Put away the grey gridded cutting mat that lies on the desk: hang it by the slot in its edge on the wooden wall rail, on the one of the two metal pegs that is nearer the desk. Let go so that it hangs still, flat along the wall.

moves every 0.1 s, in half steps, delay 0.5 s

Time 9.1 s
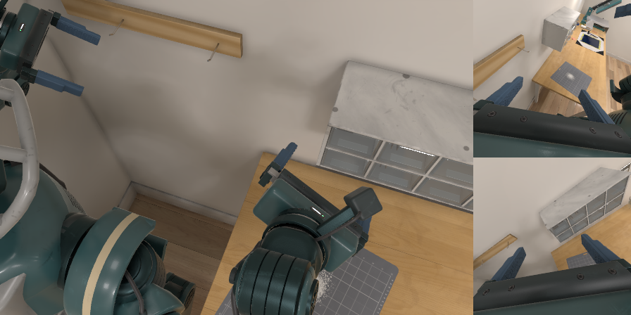C561 R526626312537552577578527444110e494652221 L429640377583555494493499400110e363679399

hold
R500510503 L546498475494506479500
R504524508497500500500 L616492437486514447493
R511550514493502502500 L629516427478514448500e566616422
R515576523490502502500 L586558448472508475493e531612420
R513594529487502503500 L549588468468504495500e498600426
R513602531487504503500 L537598473465504502494e484590428
R516606531486504504500 L540598473465504505500e481582425
R517608529485504503500 L541598472465504505493e480572422
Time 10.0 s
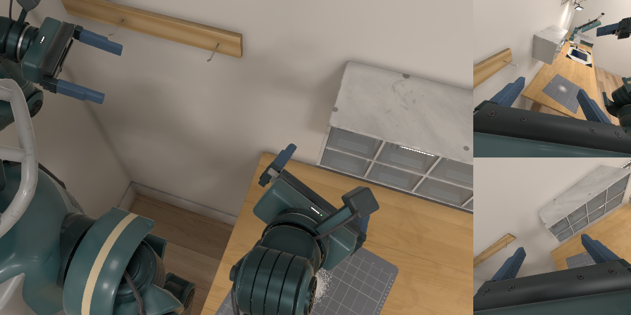C561 R526629313537553576578526443110e493653220 L444640369593534485486495401103e368687395

R516606528486502501500 L538598472468502505500e476562424
R514608530487502503500 L537602473467502506493e475556423
R516606528487504503500 L535600476467502506500
R514608527487504503500 L533598475465504505493
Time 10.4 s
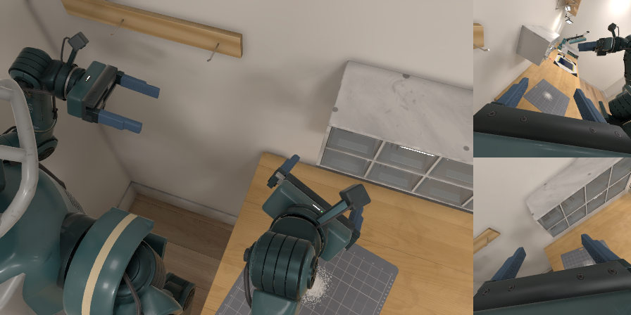C561 R529649319537561570576523440110e491655219 L455658362593526475483472406090e371708379

R513608526487502503500 L529600474467502506500
R514606524489502501500e543494530 L526600475467502506493
R512608523489504501500e549504537 L523604475467502506500
R512608523489504501500e554508544 L522604476467502506492e474514469
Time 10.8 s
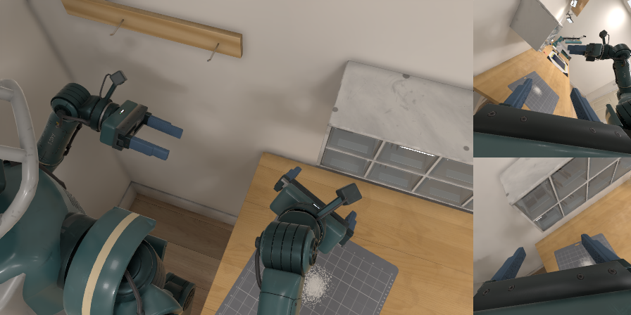C561 R532672326537568563575518436110e492653220 L463679356592523467482449416076e366722363

R512608523487502503500e555508550 L516604477465502508500e471506485
R511608522489502501500e554512554 L511606480465502508496e472502493
R511610519489502501500 L506606479465502508500e480504489
R509610518490502502500 L502608478467502509500e488504493
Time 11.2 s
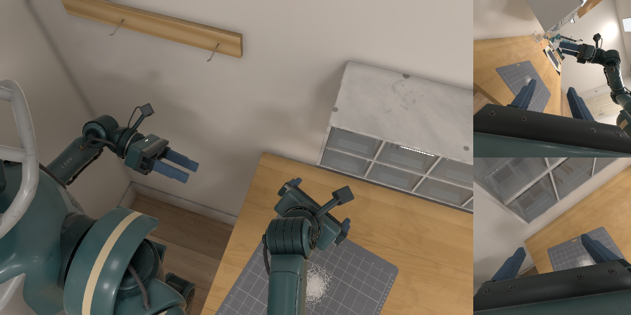C561 R535695331537574556574514434110e500650225 L469701350590517460484429432062e361729349

R509610518490502502500 L499608479467504509500e491502498
R509608518492502501500 L494606482466504511500e500500500
R507606516492502501500 L493604484466502511500e506498502
R506606515489502501500 L488604483466502511500e511496509
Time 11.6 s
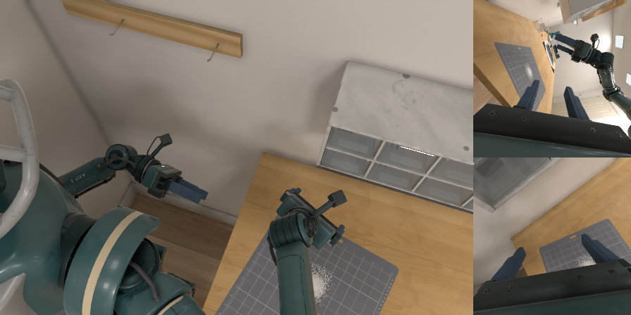C561 R537718335537579549572509432110e511652235 L472723345589511455487413452050e356731344

R504594514492502501500 L489592486471502510500e514496514
R506580512494502501500 L488578490475502508500e517496514
R504558508494502501500 L491556492482502506500e516494513
R502536504 L494536495488500506500e511494509
